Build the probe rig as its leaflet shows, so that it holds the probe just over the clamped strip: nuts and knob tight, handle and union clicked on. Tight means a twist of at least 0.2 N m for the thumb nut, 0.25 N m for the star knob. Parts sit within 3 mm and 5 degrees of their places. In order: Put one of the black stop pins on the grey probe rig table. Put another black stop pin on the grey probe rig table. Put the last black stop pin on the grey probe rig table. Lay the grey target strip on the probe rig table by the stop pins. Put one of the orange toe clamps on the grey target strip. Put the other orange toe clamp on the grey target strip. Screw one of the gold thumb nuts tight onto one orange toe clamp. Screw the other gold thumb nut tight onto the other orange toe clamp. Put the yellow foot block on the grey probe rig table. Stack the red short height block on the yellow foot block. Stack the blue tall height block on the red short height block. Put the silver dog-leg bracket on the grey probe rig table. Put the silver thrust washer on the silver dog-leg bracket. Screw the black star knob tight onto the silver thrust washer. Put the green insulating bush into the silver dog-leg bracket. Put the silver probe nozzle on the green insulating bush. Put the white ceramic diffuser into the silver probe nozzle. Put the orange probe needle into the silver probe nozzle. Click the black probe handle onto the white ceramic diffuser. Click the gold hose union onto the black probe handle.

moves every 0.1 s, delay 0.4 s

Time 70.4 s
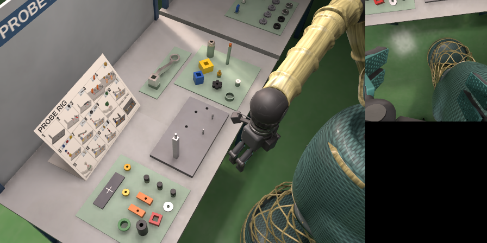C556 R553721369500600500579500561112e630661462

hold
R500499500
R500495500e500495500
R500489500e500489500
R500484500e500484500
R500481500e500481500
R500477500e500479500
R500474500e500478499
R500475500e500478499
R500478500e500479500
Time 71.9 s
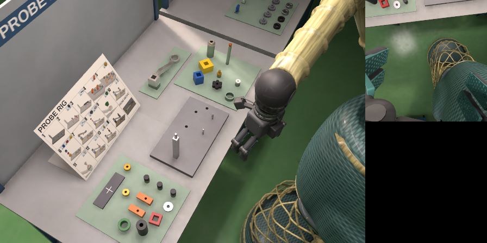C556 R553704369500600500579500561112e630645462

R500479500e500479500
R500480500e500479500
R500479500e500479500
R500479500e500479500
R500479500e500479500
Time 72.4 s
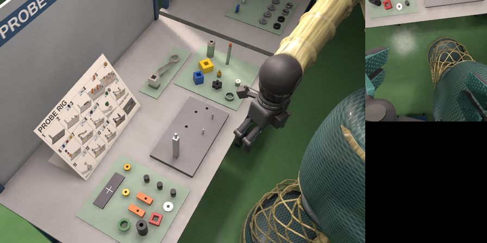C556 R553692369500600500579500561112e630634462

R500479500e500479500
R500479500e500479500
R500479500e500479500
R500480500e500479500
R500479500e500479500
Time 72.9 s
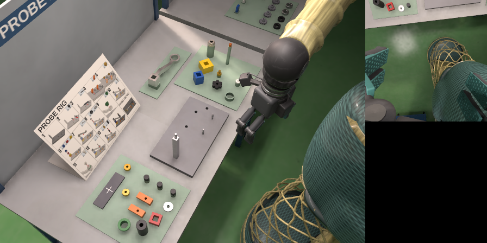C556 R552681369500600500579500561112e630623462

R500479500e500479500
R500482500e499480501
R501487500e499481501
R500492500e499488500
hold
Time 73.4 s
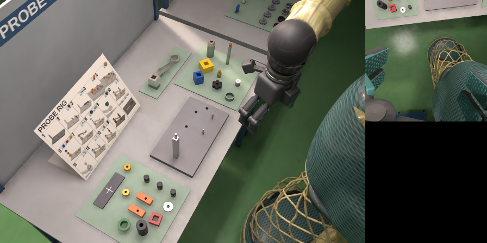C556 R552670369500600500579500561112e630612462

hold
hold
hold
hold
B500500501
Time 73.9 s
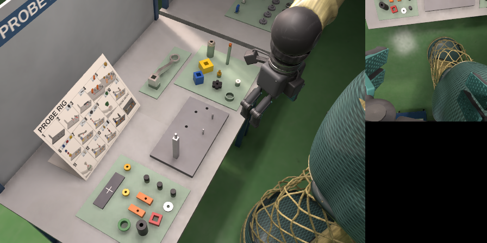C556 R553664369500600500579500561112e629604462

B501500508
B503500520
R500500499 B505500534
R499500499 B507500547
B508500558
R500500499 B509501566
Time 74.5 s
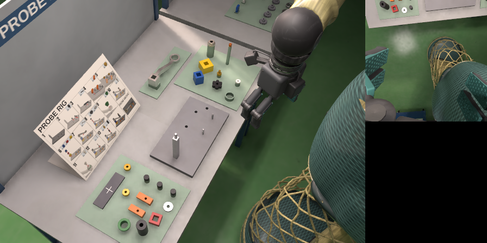C556 R553664368500600500578500562112e629604462

B511501572
R500500499 B511501575
B511501576
B511501573
B510501569
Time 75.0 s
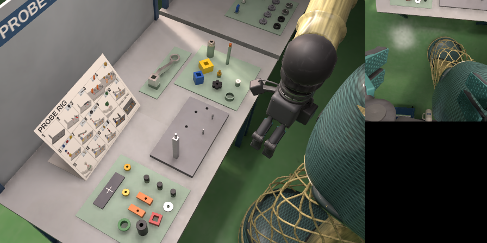C556 R555664349500600500564500577112e612604457

B509501562
B508500552
B506500540
R500499501 B504500528
B502500514
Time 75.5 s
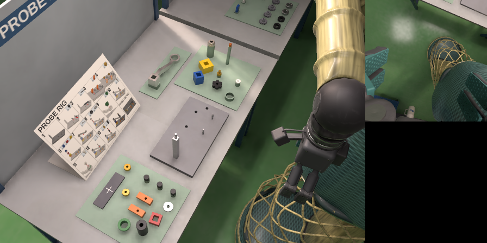C556 R564664325500600500541500591112e590604445

R500499501
hold
R500500501
hold
hold
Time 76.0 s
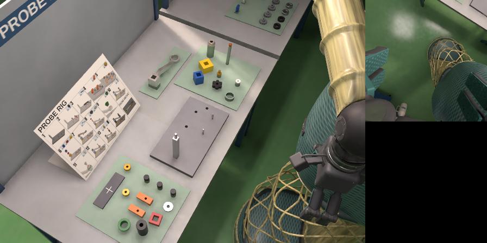C556 R569664316500600500531500595112e581604437

hold
R492508507e481513508
R482519515500501500500e471520515
R474531521500502499500
R472538522500502500491
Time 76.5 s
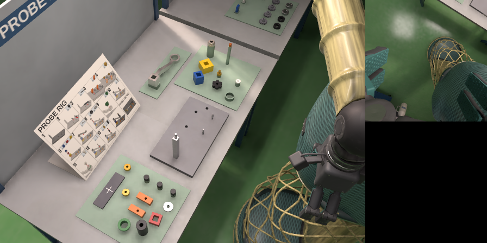C556 R569664317500600500531500595112e580604437

R475543522500502500500
R476544521500502500480e483514518
R473544522500502500500e485513517
R473544522500502500487
R475545521500502500500
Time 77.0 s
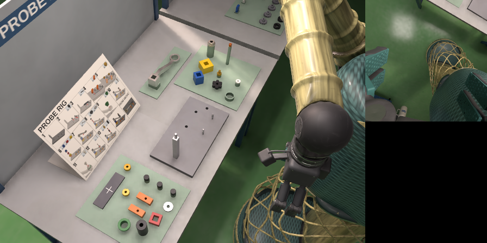C556 R557681327500600500534500594103e567614447

R475545521500502501487
R475545521500502501500e487516513
R475544521500502500488e487516511
R475545521500502500500e486518511
R474545520500502500488e485519510
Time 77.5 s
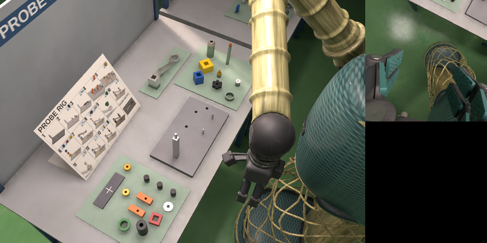C556 R545703337501600500537500593077e560621454

R475546520500502500500e485520509
R476545520500502501493
R476545521500502501500
R476545521500502500500
R475546520e486522506
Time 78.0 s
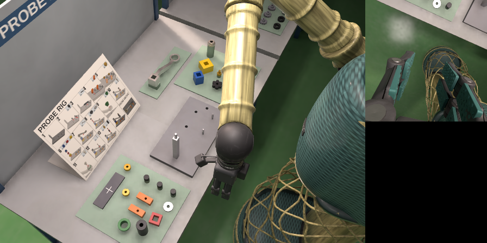C556 R529730349501600500541499591047e550633461

R475547519500502501500
R476546519
R477546519500502500500
R477546520500502500500
R477547520501502501500e488526503
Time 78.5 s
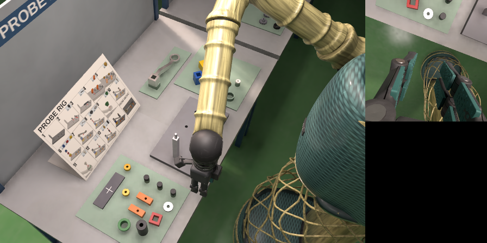C556 R517752359502600500543499590040e544643465

R477547518500502501500e489525501
R478547517500502500500e489527502
R478546517500502500500e489528502
R481544516500502501500
R487536511
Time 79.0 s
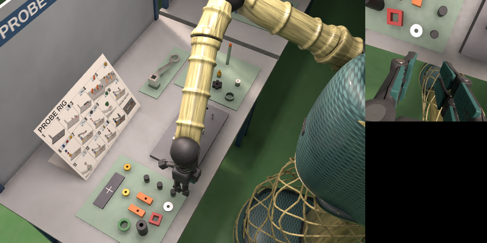C556 R505778370501600500547499588040e536658469

R494527505500501501500
R498513501
R500504500
hold
R500499500
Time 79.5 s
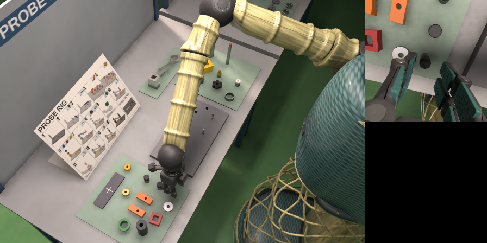C556 R495802377502600500550499587040e530674469

hold
hold
hold
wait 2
R500506498
R500513497500499500500
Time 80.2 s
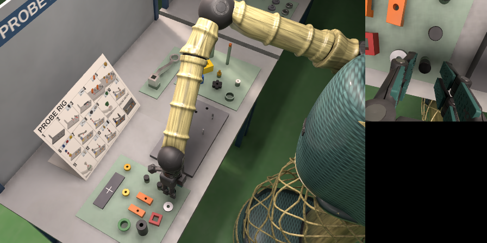C556 R495803377501600500550499587040e530675469

R500516498
R500515499
R500509500
hold
hold
R500499499500500500468
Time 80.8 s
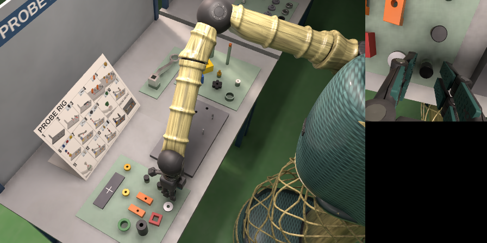C556 R495808377501600500549499587040e529678468

hold
R500500500
hold
R501499500
R501490500
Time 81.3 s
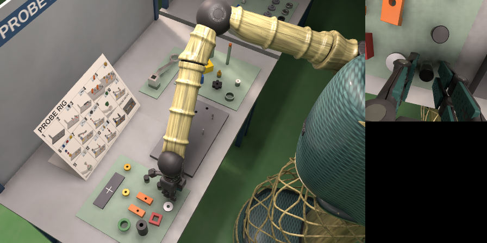C556 R495809377501600500549499587024e528679467

R500478500
R500465501500501500500e508476505
R501457503500502500500
R503450505500503500500
R504448509
R506449515501502499500
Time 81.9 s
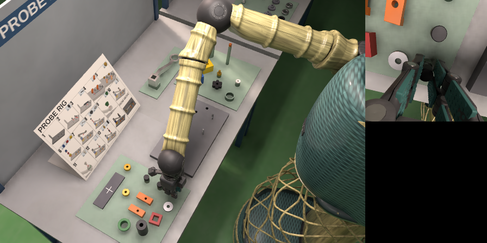C556 R495805377501600500549499587018e529676468

R508451521501503499500e521468525
R511455528500503500500e524470530
R513461535500503500500e526474536
R516470542500503499500e527479540
R517479546500503499500
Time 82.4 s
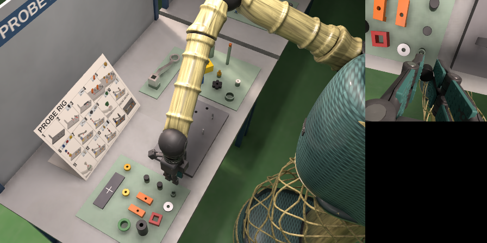C556 R497777382501600500553499585018e539657479

R519488549500503499500
R520495551501503499500
R520502551501503499500
R519507551e528499540
R518512550500502500500e527502538
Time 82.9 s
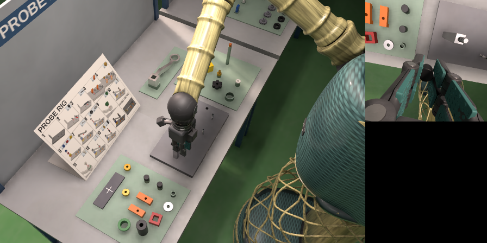C556 R504761400500600500557500582018e551647496

R518516549500503500500e527505537
R518519548501503499500
R518521547501503499500
R518523546501503500500
R517526545500503500500
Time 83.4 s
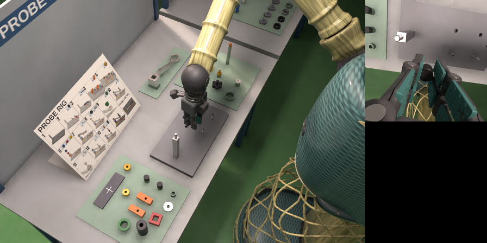C556 R514762427500600500561500579018e566646519

R517528543500503500500
R516530542501503500500
R515532540501502500500
R514535537501502500500
R513538532500503500500
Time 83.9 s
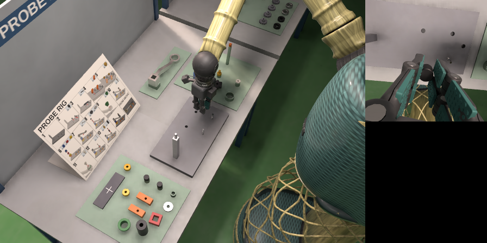C556 R523774453501600500565500576018e580652538

R511538526500503500500
R506533515
R502525505501501500500
R500513500
hold
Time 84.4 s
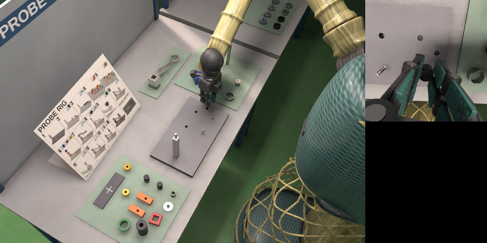C556 R531792474501600500569500573018e589663551

R500499500
hold
R500501500
R498503501
R497505503500500501500
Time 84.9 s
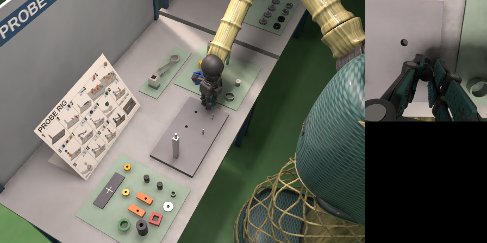C556 R533804478501600500570499571018e587668552

R498507503
R499508501
R500510499
R500514499
R500515499
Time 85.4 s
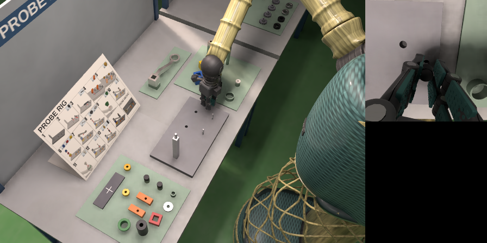C556 R532805479501600500570499571018e587669552

hold
hold
R501498500
R500498499501500500514
R500500500
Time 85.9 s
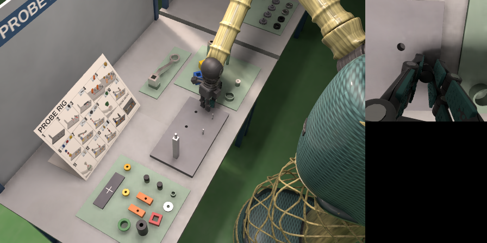C556 R532809479500600501570500571019e585672552

R500500500500500500500
hold
R500497499
R499486498
R498472496500499500500
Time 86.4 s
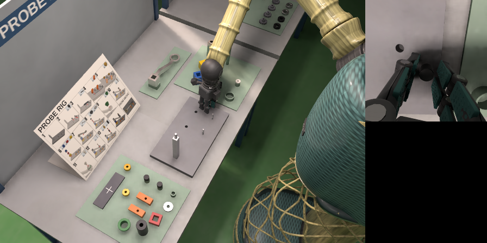C556 R532810479500600501570499571033e584672552

R494462488500498500500
R489458478500498500500
R484459470500497499500
R482463466500497499500
R481465465500497500500
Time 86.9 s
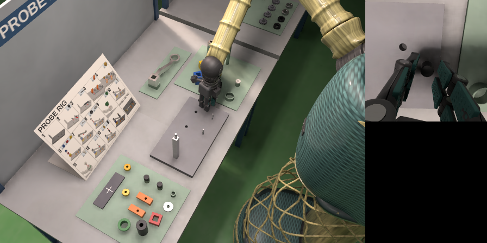C556 R531805479500600500570500572033e587669552

R481467464500498500503
R480469462500498500500
R479471460500497500500
R479474460500497499500
R478475459499497500500
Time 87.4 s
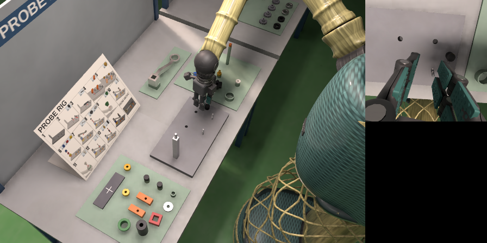C556 R523784463500600500566500575033e582656542

R478477458499497500500
R477479457500498500504
R476483456500498500500
R476485455500497500500
R476489455500497500500
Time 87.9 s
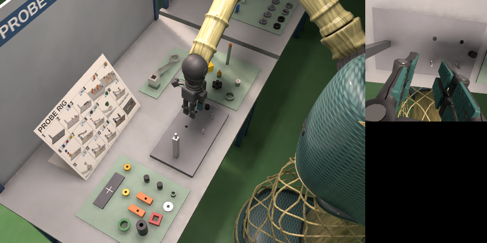C556 R512768442501600500562499578036e571649528

R476494454499497501500
R476502453499498500500
R476508455500498500500
R477518458500497501500e473515460
R479527461499497501500e474519461
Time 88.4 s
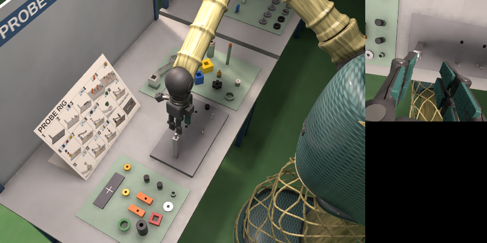C556 R500759418501600501559498581040e557648509

R483536467499497501500
R486542475
R490548482500498501500
R493550487500497501500
R495549492500497501500
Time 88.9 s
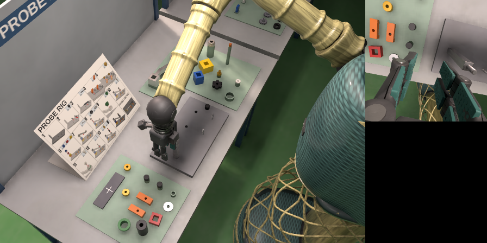C556 R487766394502600501555499584040e542655487

R497546496499498500500e489526489
R499538500e492520493
R501527501500499501500e495514496
R501514501
R500505500
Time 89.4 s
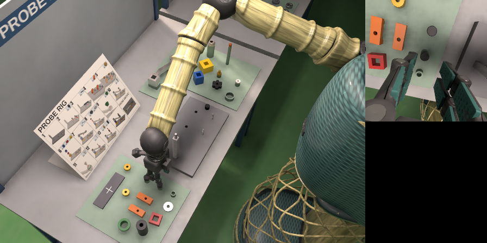C556 R482790384501600501550498586040e532672475

hold
hold
hold
hold
R501507500
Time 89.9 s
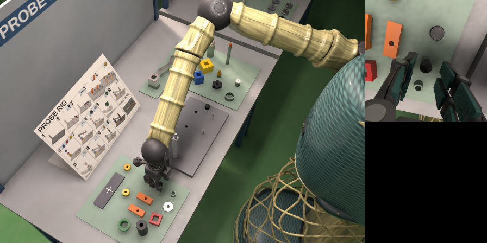C556 R482803384501600501549499587040e529679473

R501514500
R500517500
R500514500
R501508499
hold
R500500500
R500500500500500500468
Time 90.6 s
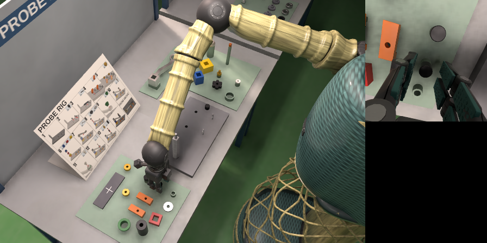C556 R482808384501600501549499587040e528683472

hold
hold
hold
R500498500
R500489500
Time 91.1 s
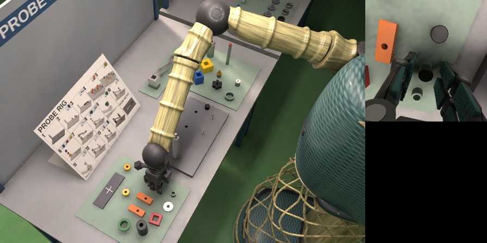C556 R482810384501600501549499587036e528683472

R500478500
R501466501500501500500
R502459502500502500500e510472509
R502452505500502500500e512469511
R503448507500502499500e514469514
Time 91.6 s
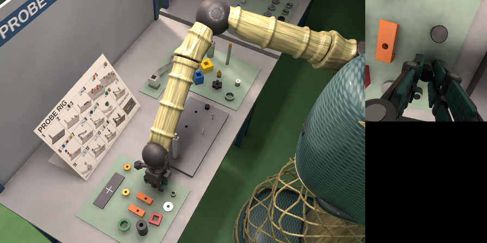C556 R482808384501600501549499587018e528682472

R505448512500503499500e516470518
R507449517500503500500e519469522
R510454523500503500500e521471526
R513457529500503499500e524473530
R515464536500503499500e526476535
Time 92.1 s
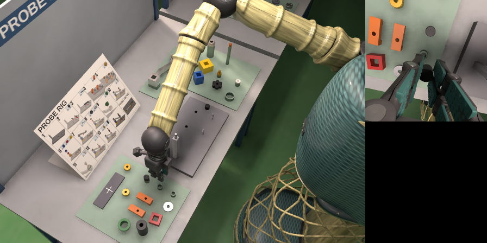C556 R483785386501600500552499586018e534668478

R517472542500503499500e527481538
R519482546e528485540
R520490549501502499500e529490541
R521498550501503499500e528495541
R521504550501503499500e528499540
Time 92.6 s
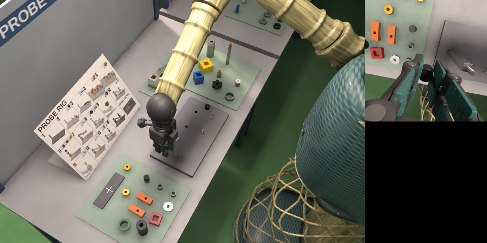C556 R489760402500600500557500582018e549650497

R520511549501503500500e526502537
R520516548500503500500e526505536
R519520546500503500500
R519523545500503499500
R518526543501503499500
